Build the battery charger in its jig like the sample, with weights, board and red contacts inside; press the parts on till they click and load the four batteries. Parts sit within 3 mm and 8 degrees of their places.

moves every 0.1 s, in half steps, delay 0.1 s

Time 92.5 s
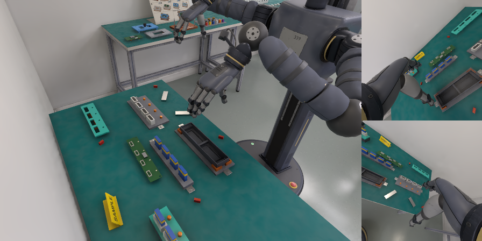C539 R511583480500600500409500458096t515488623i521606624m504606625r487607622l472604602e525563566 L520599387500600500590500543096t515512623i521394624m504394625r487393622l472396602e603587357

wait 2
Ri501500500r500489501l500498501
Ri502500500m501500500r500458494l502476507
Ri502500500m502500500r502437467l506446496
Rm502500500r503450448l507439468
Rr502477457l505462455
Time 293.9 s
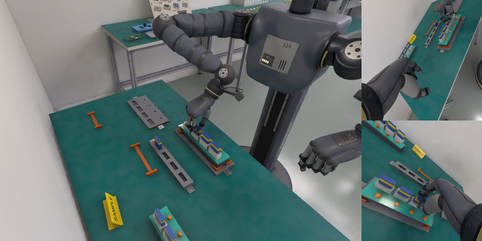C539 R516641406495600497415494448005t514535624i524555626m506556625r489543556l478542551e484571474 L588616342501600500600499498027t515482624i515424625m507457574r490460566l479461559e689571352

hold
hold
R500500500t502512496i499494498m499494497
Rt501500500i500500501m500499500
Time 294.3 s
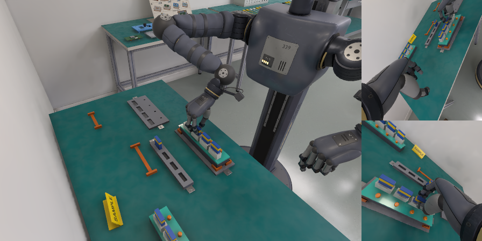C539 R516641406495600497415494448005t514535624i524555626m506556625r489543556l478542551e484571474 L588616342501600500600499498027t515482624i515424625m507457574r490460566l479461559e689572352

R500500500t500499500i500501500m500501500
R500494500t500498500i500503500m500503500
R500468500t500497500i500504499m500504500
R497444500t500495500i500507500m500506500r500499502l500499501
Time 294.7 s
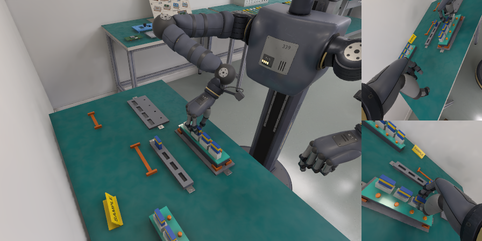C539 R516640406496600497415495448011t514533624i524558626m506559625r489543556l478542551e484571475 L588616342502600500600498498027t515482624i515424625m507457574r490460566l479461559e689572352

R487452500t500497500i500505500m500504500r501497503l501497503
R470474496r500498506l500499504e494476526
R439486488503498497500r500499504l501499503
R415494484t501500500l501499506
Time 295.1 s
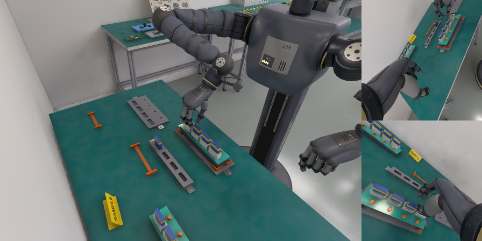C539 R511631405496600497415495447019t514529624i524563626m506563625r490540560l478540554e483565478 L588616342501600500600499498027t515482624i515424625m507457574r490460566l479461559e689573352

R400510482501498496500r500500502
R398526482501498496500r500500502e492516535
R406534484503498497500r500500502e495514522
R421534486501498498500r500500502e496518515
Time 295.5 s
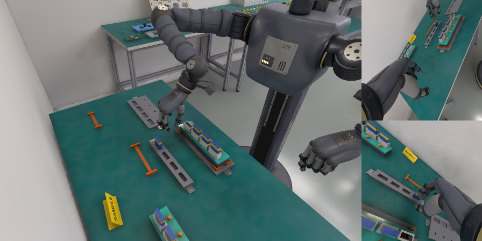C539 R490634401499600499416499446019t515529624i524564626m506563625r490540563l479539559e481566487 L588616342501600500600499498027t515482624i515424625m507457574r490460566l479461559e689572352

R445534491501498498500r500500502e498516506
R465536495r500500502
R486546498
R497552500
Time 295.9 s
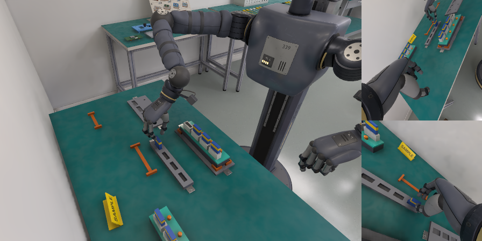C539 R479642399500600500416500445019t515529624i524564626m506563625r490540566l479539559e481570489 L588616342501600500600499498027t515482624i515424625m507457574r490460566l479461559e689573352

R500542500
R501524498
R501510498
hold
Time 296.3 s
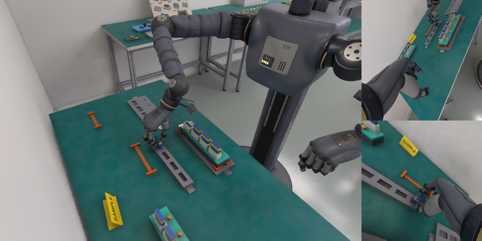C539 R479650399500600500416500445019t515529624i524564626m506563625r490540566l479539559e481575487 L588616342501600500600499498027t515482624i515424625m507457574r490460566l479461559e689573352

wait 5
Rt500504500i500493499m500495500
hold
Rt500504500i500494500m500495500
Rt500504500i500496500m500495500
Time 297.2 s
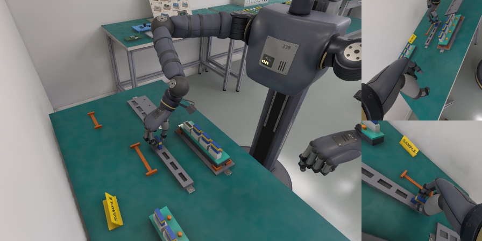C539 R479650399500600500416500445012t515532624i524558625m506560625r490540566l479539559e481575487 L588616342501600500600499498027t515482624i515424625m507457574r490460566l479461559e689573352

Rt500504500i500495500m500495500
Rt500499500i499500500m500497500
Rt501509497i498495498m500497498r500500499l500501499
Rt502520493i498492497m499493496r500500497l500500498
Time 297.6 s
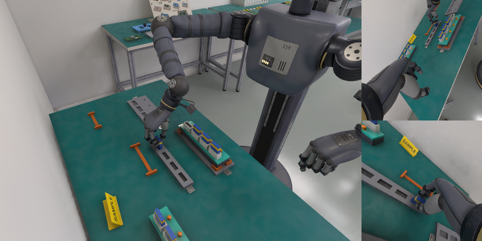C539 R479650399500600500416500445008t515532625i524556626m506556626r490540566l479539559e481575487 L588616342501600500600499498027t515482624i515424625m507457574r490460566l479461559e689573352

Rt503527489i498488495m499490494l501500497
Rt503525490r500500497l501500497
R502490501i497486494m500488494r500500497
R502474501t502524490r500500497l501500498
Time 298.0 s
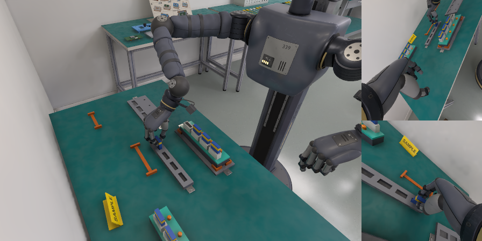C539 R479650399500600500416500445005t515535624i524555625m506556625r490540563l479539556e481575487 L588616342501600500600499498027t515482624i515424625m507457574r490460566l479461559e689573352

R505464504r500500497l500500498
R517462511e499476510
R536462522499500502500i497487495r500501497l500501498e499476517
R559464536e499480520
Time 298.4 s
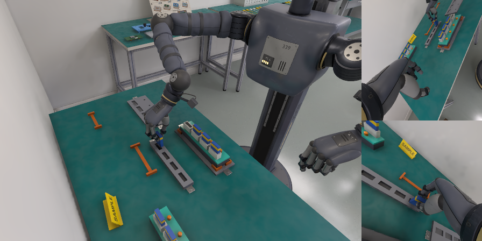C539 R480644400500600500416500445005t515535624i524555625m508556625r490540559l479539554e480572489 L588616342501600500600499498027t515482624i515424625m507457574r490460566l479461559e689572352

R574464546499500502500e500478518
R583462551499500502500r500501499l500501499e500478518
R580466548500500503500e501482508
R571472543500500503500e500486503
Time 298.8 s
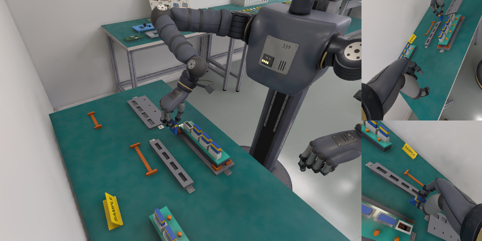C539 R495635409498600498417497445005t515535624i524555626m508556625r490541557l479540552e480567494 L588617342502600500600498498027t515482624i515424625m507457574r490460566l479461559e689572352

R556484533t503524490r499501499l500501499e501490496
R536504522
R519514511
hold
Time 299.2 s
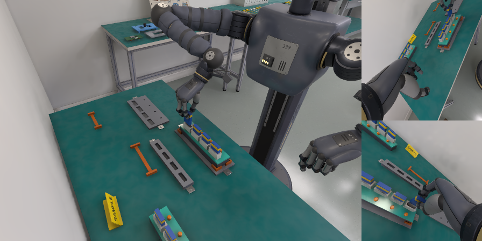C539 R508632417497600498417496445005t515535624i524555626m508556625r490542556l478542551e480566493 L588616342501600500600499498027t515482624i515424625m507457574r490460566l479461559e689572352

hold
hold
hold
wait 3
R500500500499502502500
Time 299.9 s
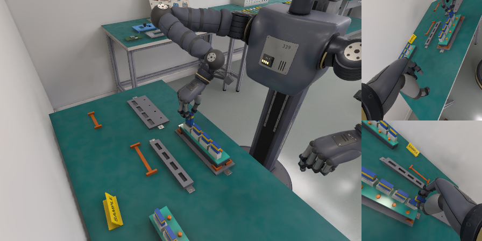C539 R508633417497600498417497445005t515535624i524555626m508556625r490542556l478542551e480566492 L588616342501600500600499498027t515482624i515424625m507457574r490460566l479461559e689572352

R499502502496506502500
R499504502496506502500
R499506502
R500506500
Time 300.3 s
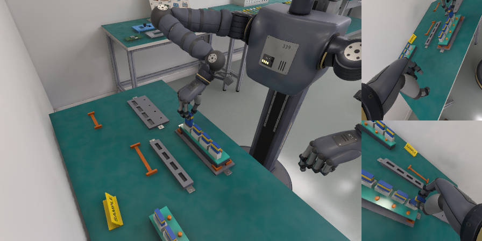C539 R508634417496600496415494448005t515535624i524555626m508556625r490542556l478542551e480567492 L588616342501600500600499498027t515482624i515424625m507457574r490460566l479461559e689572352

R500506500
R500508500
R500510500
R500510500
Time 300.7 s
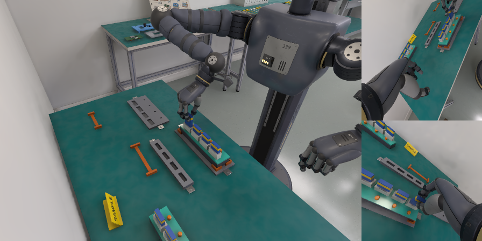C539 R508636417496600496415494448005t515535624i524555626m508556625r490542556l478542551e480568492 L588616342501600500600499498027t515482624i515424625m507457574r490460566l479461559e689572352

R500510500
R500510500
R500512500
R499512502
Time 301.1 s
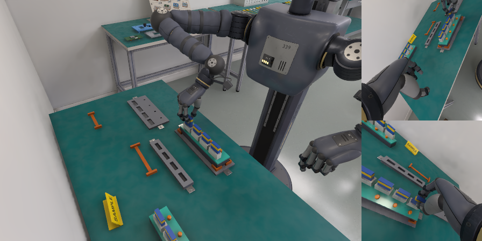C539 R508638417496600496415494448005t515535624i524555626m508556625r490542556l478542551e480570491 L588616342501600500600499498027t515482624i515424625m507457574r490460566l479461559e689572352

R499510502
R500510500t504524490i497488495m497487493r500501499
R500510500
R500508500
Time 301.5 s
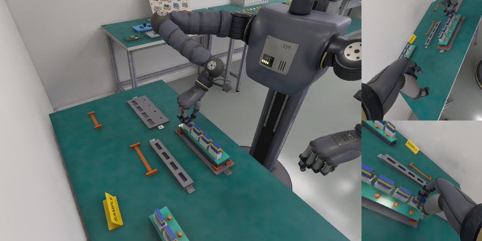C539 R508641417496600496415494448005t515535624i524555626m506556625r490542556l478542551e480571491 L588616342501600500600499498027t515482624i515424625m507457574r490460566l479461559e689572352

Rm500489494
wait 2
R500500500t502513496i499494497m501494497
R500498500t499500500i500499500m499500500
Rt500498500i500501500m499501500
R500496500t500497500i500503500m499502500
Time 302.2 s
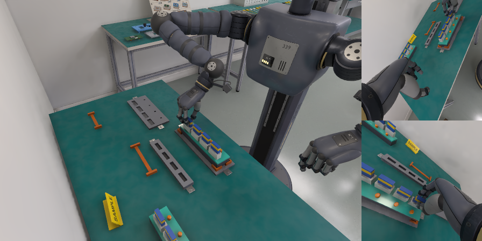C539 R508641417496600496415494448007t515534624i524556626m505556625r490543556l478542551e480572491 L588616342501600500600499498027t515482624i515424625m507457574r490460566l479461559e689572352

R500484500t500497500i500504500m500504500e501482498
R500468500t500493500i500510500m500508500r500499502l500499501 Le500502500
R502456501t500486500i500517500m501516500r500498506l501497503
R500450503t500479500i499522500m501522500r500498506l500499504
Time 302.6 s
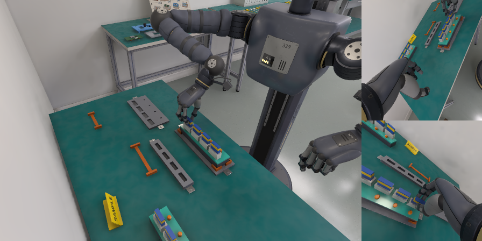C539 R508638417496600496415494448016t515530624i524561626m504561625r490542556l478542551e480569491 L588616342501600500600499498027t515482624i515424625m507457574r490460566l479461559e689572352

R495450509500498500500t500475500i499525500m501526500r500499503l500499503
R489452519501494498500t500474500i500525500m501526500r500500504l500501504
R478454536501490498500t500478499i500521499m501524500r500500504e503470575
R466454553501486498500t500486498r500500504
